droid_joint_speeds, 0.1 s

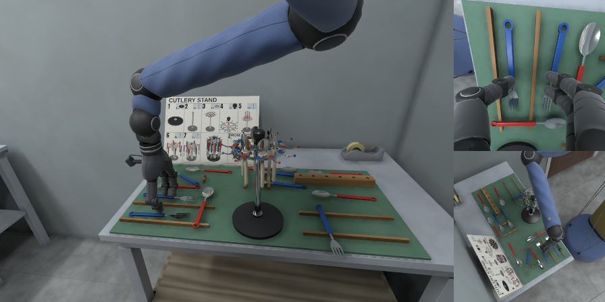R joints 68 22 -103 99 -71 -27 166, 631 -11 47, 6 0 -100, 100 -1 6, 54, tips 0 -38 177, 15 38 178, -15 38 178. Torso joints 895. Base. Camera 76 -320 504, 88 16 -44, 15 -99 -5

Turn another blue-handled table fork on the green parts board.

[0.00, 0.00, 0.01, 0.00, -0.03, 0.00, 0.05, 0.64, 0.000, -0.016, 0.001, 0.000, 0.000, 0.000, 0.000, 0.000, 0.000, 0.001, 0.000, 0.000, 0.00]
